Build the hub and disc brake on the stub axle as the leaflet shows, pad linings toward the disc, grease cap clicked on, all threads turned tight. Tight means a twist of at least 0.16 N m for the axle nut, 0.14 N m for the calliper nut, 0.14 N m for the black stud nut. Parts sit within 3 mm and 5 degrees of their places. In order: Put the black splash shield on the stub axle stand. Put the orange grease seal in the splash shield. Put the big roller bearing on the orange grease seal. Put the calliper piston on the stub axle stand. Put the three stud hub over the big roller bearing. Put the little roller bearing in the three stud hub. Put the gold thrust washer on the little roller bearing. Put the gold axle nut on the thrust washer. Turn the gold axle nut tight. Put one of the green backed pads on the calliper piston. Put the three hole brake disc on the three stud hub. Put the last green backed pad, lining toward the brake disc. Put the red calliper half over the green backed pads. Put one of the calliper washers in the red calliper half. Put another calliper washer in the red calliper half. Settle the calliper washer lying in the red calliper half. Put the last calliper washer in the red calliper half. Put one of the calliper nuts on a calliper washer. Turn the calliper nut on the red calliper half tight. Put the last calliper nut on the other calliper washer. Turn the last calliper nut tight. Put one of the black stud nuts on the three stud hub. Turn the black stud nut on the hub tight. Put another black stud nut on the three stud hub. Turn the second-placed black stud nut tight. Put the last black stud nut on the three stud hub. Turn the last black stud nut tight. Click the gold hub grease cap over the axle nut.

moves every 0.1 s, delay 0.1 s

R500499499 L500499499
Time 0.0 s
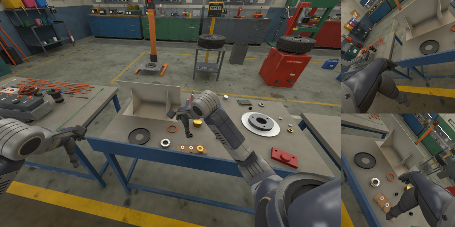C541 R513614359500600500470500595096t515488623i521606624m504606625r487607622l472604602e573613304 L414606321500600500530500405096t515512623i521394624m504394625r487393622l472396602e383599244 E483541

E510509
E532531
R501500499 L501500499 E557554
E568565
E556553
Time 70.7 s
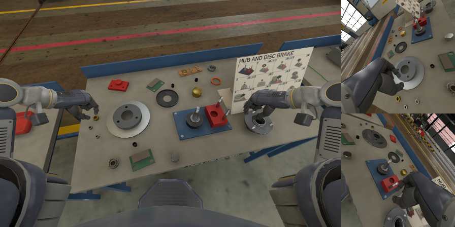C557 R576610320500600500429500570006t515532625i515562625m507543574r490540566l479539559e605610247 L421611319500600500430500429007t515469624i516437625m506456574r490460566l478461560e387602241 E500557

B521509474
B517507479
B513505485
B509503490
B504502495
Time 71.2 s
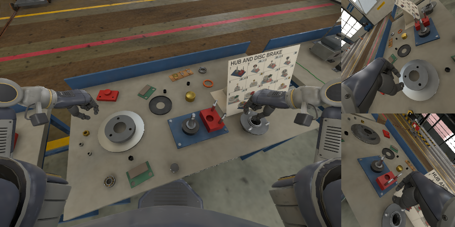C557 R576610320500600500429500570006t515532625i515562625m507543574r490540566l479539559e605610247 L421611319500600500430500429007t515469624i516437625m506456574r490460566l478461560e387602242 E500557

hold
hold
hold
hold
hold
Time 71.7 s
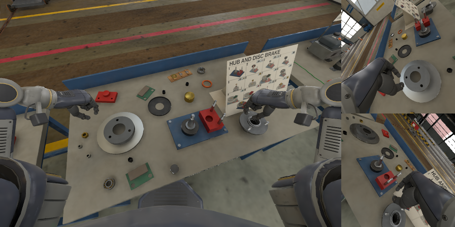C557 R576610320500600500429500570006t515532625i515562625m507543574r490540566l479539559e604610248 L421611320500600500430500429007t515469624i516437625m506456574r490460566l478461560e387602241 E500557

R493503504500498500500 L506505505500501500500
R484507509500496500500 L512511511500503500500
R472512517500493501500 L520519519501507499500
R463516523501490501500 L528526527501510499500
R455520528501486501500 L534532533501513499500
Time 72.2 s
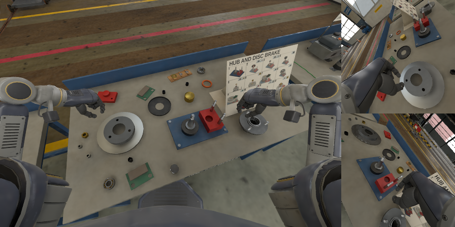C557 R569613325500600500425500566006t515532625i515562625m507543574r490540566l479539559e603610253 L426615325501600500426501433007t515469624i516437625m506456574r490460566l478461560e388604246 E500557

R451522531501483501500 L537535536501516499500
R450523532501481502500e492493539 L538536536502517498500e511501540
R450522531501479502500 L538536536502517498500
R449522531501479502500 L538536537502517498500
R449522532501479502500 L538535537502517498500
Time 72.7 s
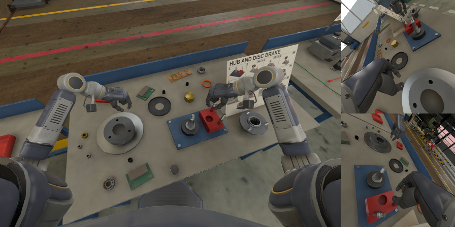C557 R543625341498600500408498538006t515532625i515562625m507543574r490540566l479539559e598608272 L446634344504600500410504457007t515469624i516437625m506456574r490460566l478461560e394605266 E500557

R449522532502479502500 L535533534502514498500
R449522532502480503500 L531529530502511499500
R450522532501483502500 L523521523502508499500
R451523531501486502500e456480542 L515513515501505499500
R457524526502487502500 L507505507
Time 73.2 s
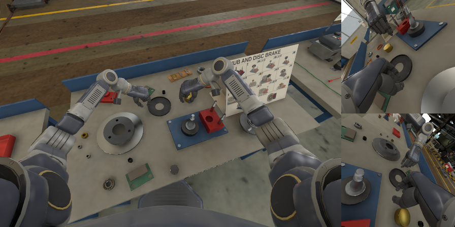C557 R515638358495600498400495502006t515532625i515562625m507543574r490540566l479539559e582601296 L463651361506600500402506480007t515469624i516437625m506456574r490460566l478461560e407603287 E500557

R465525522502488502500 L502500501
R477523515501492501500
R488520507
R496512502501500501500
hold
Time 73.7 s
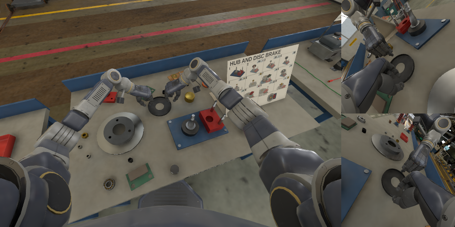C557 R499652369494600498401494485006t515532625i515562625m507543574r490540566l479539559e561594308 L465653363507600501402507481007t515469624i516437625m506456574r490460566l478461560e409603289 E500557

hold
hold
R502507499 L501507500
R502514500 L501514501
R501517500 L501517500
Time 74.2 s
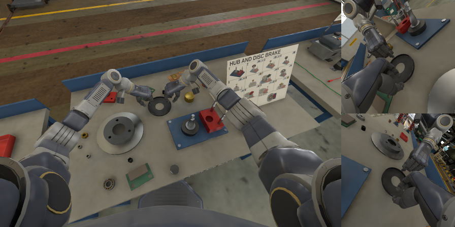C557 R499654369493600499401493485006t515532625i515562625m507543574r490540566l479539559e560594308 L465654363507600501402507481007t515469624i516437625m506456574r490460566l478461560e409603289 E500557

R501515500 L500515499e503501501
R501509498 L500509498
hold
L500504499500500500500
Li499501500
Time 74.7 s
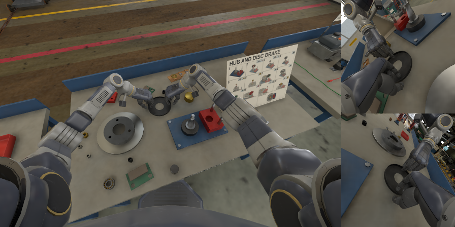C557 R499659370493600499401493485006t514532624i515562625m507543574r490540566l479539559e556595309 L465659364507600501402507481007t515468624i516437625m506456574r490460566l478461560e410604290 E500557

Rt501504500i501496500 Lt500497500i500504500
R500504498500500500500i500495500 Lt500496500i500505500
Rt500505500i500495500 Li500505500
Rt500505500i500494500 Lt500496500i501506500
R502504499t500504500i501494500 Li501507500
Rt500504500i501494500 L499505499t500496500i501508499
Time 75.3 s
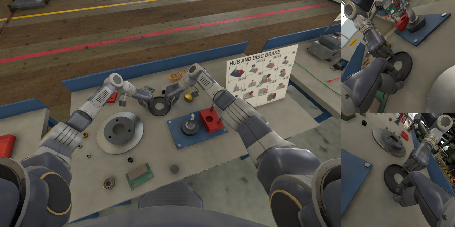C557 R499659370492600499401492485000t515537624i516558626m507543574r490540566l479539559e556595309 L466659364508600502402508481001t515465624i515440626m506456574r490460566l478461560e410604290 E500557

Rt500505500i501494499 Lt500497499i501509497
Rt500504499i501492498 Lt501486495i503518493m501500498r500499498l501500498
Rt501514494i503482493m500500498r500500498l500500498 Lt503477490i505526488m501500497r500500497
Rt503523489i505473487m500500497r500500497 Lt503475488i505523487m500500497r500500497l501500497
Rt503526487i506472485m500500497l501500497 Lt503475489m500500497r500500497
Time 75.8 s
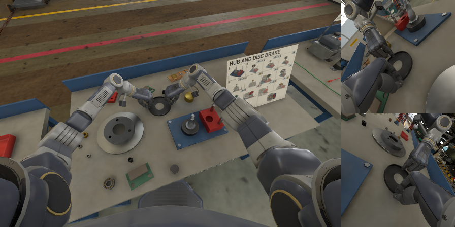C557 R499659370492600499401492485000t515541624i516553626m507543574r490540565l479539559e556595309 L466659364508600502402508481000t516461624i517450624m506456572r490460564l479461558e411604290 E500557

Rt503526487m500500497r500500497 Lm500500497r500500497l501500497
Rm500500497r500500497l501500498 Lm500500497r500500497
Rm500500497l500500498 Li504522488m500500497r500500497l500500498
Rm500500497r500500497l500500498 Lm500500497r500499497l500500498
R502503497 L499503497
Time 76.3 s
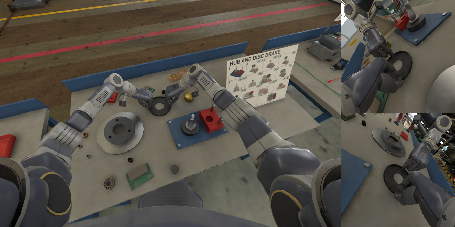C557 R499659370492600499401492485000t515542624i517552625m507543568r491540561l479539555e556595309 L466659364507600502402508481000t516461623i517450624m506456567r490460560l479461554e411604290 E500557

R500500493m500500497r500501497l500501498 L497500493i504522488m500500497l500499498
R497495488 L494495488t502476489r499499499
R492487481500501499500 L490487482500501501500
R488479476t504526488m500501498r499501499l500501498e520508491 L486479478500502500500
R486475470500502499500 L484475473500502500500t502477489m500499499r500499499l500499499
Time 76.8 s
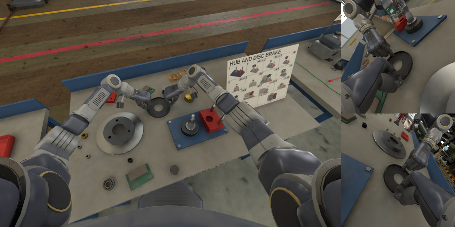C557 R497657365493600499401493486000t515542624i517551625m507543565r491541557l479540553e561598305 L463657359507600501402507482000t516460623i517450624m506456564r490459557l479460552e407605285 E500557

R485473468500502500500 L483473471500502500500
R484472468500502500500i506473486m500501499r500501499 L482472471500503500500
R483473468500503500500 L482472471499503500500r500499499e483495481
R484473468500503500500 L482473471499503500500
R484473468500503500500 L482473471500503500500
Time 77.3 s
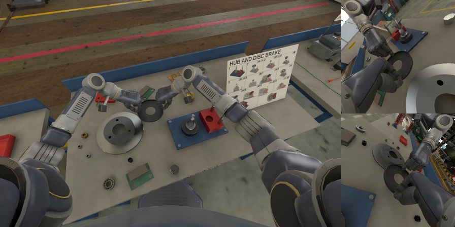C557 R488643350493600500401493490000t515542624i517552625m507545563r490542556l478541551e570603300 L454643345507600501401507486000t516460623i517449624m506455563r490458556l478459551e398606273 E500557

R483473468 L482473471500503500500
R483473468499502499500e501497503 L482472471499503501500
R484473468499503500500e500495504 L482472471499503501500
R484473468500503500500 L483473472499503500500
R484473468500503500500 L483473472499503500500
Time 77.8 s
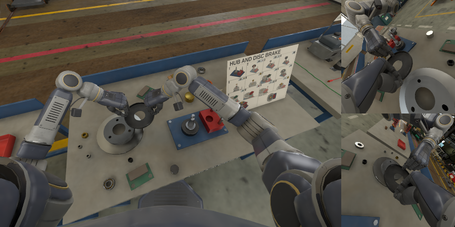C557 R478629333493600500400493495000t515542624i516552626m507545563r490542556l478541551e571603300 L445629330507600501401507491000t516460623i517449624m506455563r490457556l478459551e392604262 E500557

R483473468500503500500 L482472471500503500500e488491484
R483473468500502500500 L482472471500503500500e488490484
R484474468500502500500 L483473471499503500500e485484483
R486476471 L485475474e481476481
R487478475500501500500 L487478477500502500500e481472481
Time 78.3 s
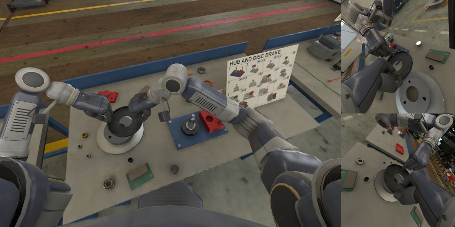C557 R469615316493600500400493500000t515542624i516552626m507545563r490542556l478541551e567600304 L435615315507600501400507496000t516459623i517449624m506455563r490457556l478459551e386600252 E500557

R491483480 L490483482e487479485
R494488486500501500500 L493488487i505524487l500499500
R498494493 L497493493
hold
hold
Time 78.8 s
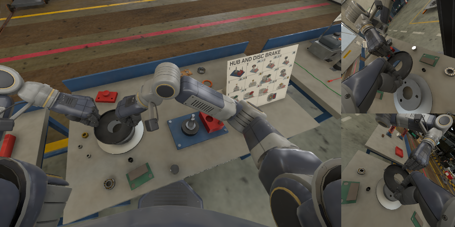C557 R464607307493600501400493502000t515542624i517552626m507545563r490542556l478541551e561596308 L430607307508600501400508498000t516459623i517449624m506455563r490457556l478458551e381592245 E500557

hold
B500499499
B503493491
B507480477
B512466461
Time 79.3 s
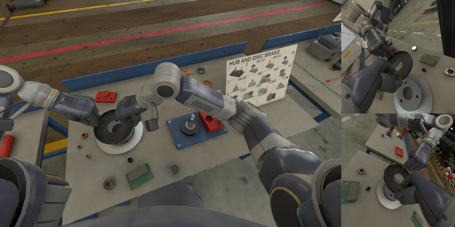C557 R464607307493600501400493502000t515542624i516552626m507545563r490542556l478541551e562596308 L430607307508600500400508498000t516459623i517449624m506455563r490457556l478458551e382592245 E500557

B515455449
B517447440
B518444436
B517446438
L496499496500500500500 B515452444
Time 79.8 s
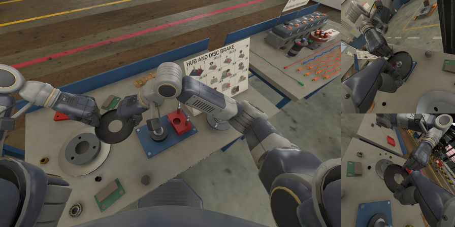C557 R465607307493600500400493502000t515542624i517552626m507545563r490542556l478541551e567596306 L431607307507600500400507498000t516459623i517449624m506455563r490457556l478458551e384591249 E500557

R497499496500500499500 B513461454
L497499497 B509473468
B504487484
hold
hold
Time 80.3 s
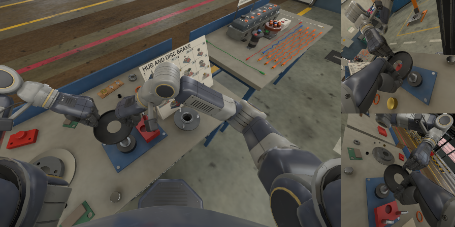C557 R463607306492600500400492502000t515542624i516552626m507545563r490542556l478541551e559596307 L429607306507600500400507498000t516459623i517449624m506455563r490457556l478458551e378591243 E500557

Lt502478490i505525486
hold
hold
hold
hold
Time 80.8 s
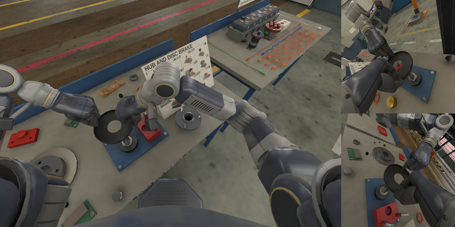C557 R464607307493600500400493502000t515542624i516552626m507545563r490542556l478541551e561596308 L430607307508600500400508498000t516459623i517449624m506455563r490457556l478458551e381591245 E500557

Rt505525488r500501500l500501500
hold
L501500499
R502504499 L502504499
R502510499 L502509499
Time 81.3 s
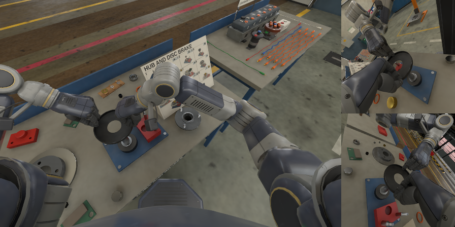C557 R464607307493600500400493502000t515542624i517552626m507545563r490543556l478542551e561596308 L430607307507600500400507498000t516460623i517449624m506455563r490457556l478458551e381591245 E500557

R501518499 L501517499
R501525500 L501525499
R501532500 L501531499e509514492
R501537499500500501500 L501536500e509513492
R502540499 L501539500
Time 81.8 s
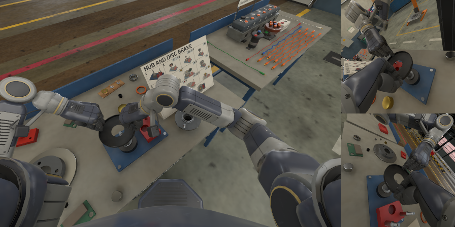C557 R464619307493600500400493502000t515542624i517552626m507545563r490543556l478542551e563602303 L430619307507600500400507498000t516460623i517450624m506455563r490457556l478458551e384598242 E500557

R502540500 L501539499500500501500
R501536500 L501536499
R501532500e504510487 L501531500
R501526499e504507491 L501524500
R501518499 L500517499
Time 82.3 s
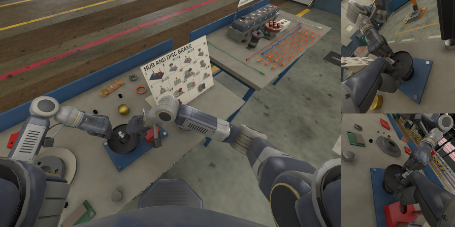C557 R464640307493600500400493502000t515542624i517552625m507545563r490543556l478542551e566612293 L430639308507600500400507498000t516460623i517450624m506455563r490457556l478458551e390606238 E500557

R501509499 L501509499
R501503499499500500500
L501499499
hold
L501499499500501500500
